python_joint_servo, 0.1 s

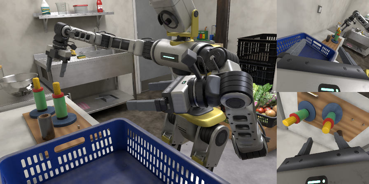R joints 107 62 -88 90 -98 95 168, 513 -390 280, 31 -14 -94, -57 77 -30, 72. L joints 25 40 28 106 -74 89 -32, 439 308 334, 51 -84 -16, -85 -53 5, 110. Torso joints 439. Base. Camera 709 745 522, -48 -82 -33, -85 52 -6
right.servo_j([1.869, 1.081, -1.536, 1.564, -1.706, 1.659, 2.930])
right.gripper.move(0.072)
left.servo_j([0.429, 0.698, 0.481, 1.844, -1.299, 1.551, -0.564])
left.gripper.move(0.110)
torso.move(0.439)
base.move(0.000, 0.000, 0.000)

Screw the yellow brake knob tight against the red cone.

right.servo_j([1.876, 1.158, -1.526, 1.721, -1.807, 1.582, 2.940])
right.gripper.move(0.076)
left.servo_j([0.428, 0.698, 0.481, 1.845, -1.299, 1.550, -0.563])
